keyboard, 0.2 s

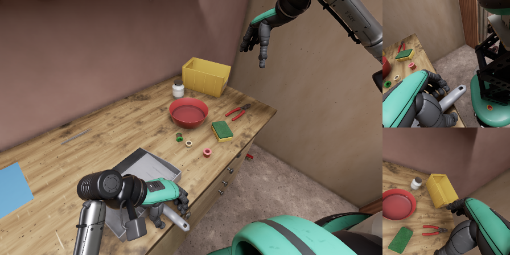R 200 198 525, 0 100 0, -24 0 97, 96, tips 15 -12 123, 21 106 124, 4 106 125, -13 107 122, -28 104 102. L -19 482 154, 18 96 -23, -78 0 -63, 46, tips 15 -16 124, 21 -77 125, 4 -77 126, -12 -78 122, -27 -80 109. Camera 539, 5 70 71, 100 -6 0

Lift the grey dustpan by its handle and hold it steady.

L> f22 x1
